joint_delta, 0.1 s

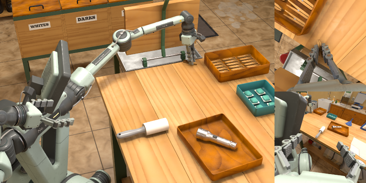R joints 86 54 -9 130 -55 83 26, 296 -97 298, 29 86 -42, 94 -34 -5, 116. L joints -22 108 12 35 -68 90 -47, 379 823 23, 12 6 -99, 1 -100 -5, 12. Torso joints 221. Camera 1123 -978 1205, -42 70 -58, 87 49 -4

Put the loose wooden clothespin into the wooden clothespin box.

R499501501500500500500500 L505506499503500506505488
